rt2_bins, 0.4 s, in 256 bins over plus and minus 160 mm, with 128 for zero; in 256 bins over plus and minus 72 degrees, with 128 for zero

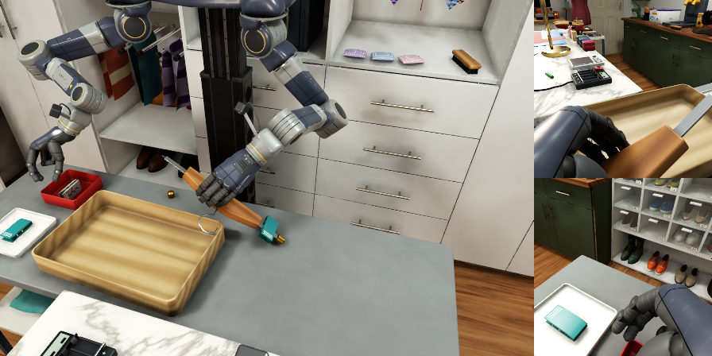R 522 -258 102, 51 14 -85, 22 -97 -2, 32, tips 15 23 124, 24 70 126, 6 70 125, -10 40 66, -22 39 59. L 484 200 143, 2 -63 -77, -98 15 -14, 40, tips 16 -19 124, 21 -73 125, 4 -74 125, -12 -73 121, -27 -69 109. Base. Camera 1142 561 743, -75 -24 -61, -31 95 0

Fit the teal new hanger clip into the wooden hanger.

0 141 125 137 129 126 140 168 128 128 128 128 128 128 128 128 128 128 128 128 128 128 128 128 128 128 128 128 128 188 128 128 128 128 128 128 128 128 128 128 128 128 128 128 128 128 128 128
